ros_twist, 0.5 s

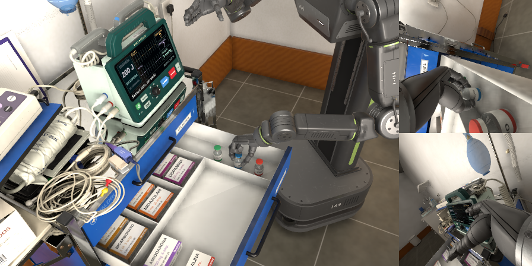R 461 -27 412, 37 89 -25, 93 -37 4, 81, tips 13 -10 103, 18 89 104, 3 90 105, -11 90 102, -24 88 86. L 439 205 33, 44 20 -87, -42 91 0, 22, tips 12 -21 105, 20 -56 106, 5 -56 105, -9 -34 50, -18 -34 45. Camera 714 892 866, -16 -70 -69, -96 28 -7

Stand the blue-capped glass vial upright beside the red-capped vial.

right_twist: {linear: {x: 0.000, y: 0.000, z: 0.000}, angular: {x: 0.00, y: 0.00, z: 0.00}}
right_gripper: {position: 0.081}
right_thumb: {thumb_x: 0.000, thumb_y: 0.000, thumb_z: 0.000}
right_index: {index_x: 0.000, index_y: 0.000, index_z: 0.000}
right_middle: {middle_x: 0.000, middle_y: 0.000, middle_z: 0.000}
right_ring: {ring_x: 0.000, ring_y: 0.000, ring_z: 0.000}
right_little: {little_x: 0.000, little_y: 0.000, little_z: 0.000}
left_twist: {linear: {x: 0.000, y: 0.000, z: 0.004}, angular: {x: 0.00, y: 0.00, z: 0.00}}
left_gripper: {position: 0.028}
left_thumb: {thumb_x: -0.001, thumb_y: 0.024, thumb_z: 0.003}
left_index: {index_x: 0.002, index_y: -0.015, index_z: 0.003}
left_middle: {middle_x: 0.000, middle_y: -0.013, middle_z: 0.002}
left_ring: {ring_x: 0.000, ring_y: 0.000, ring_z: 0.000}
left_little: {little_x: 0.000, little_y: 0.000, little_z: 0.000}
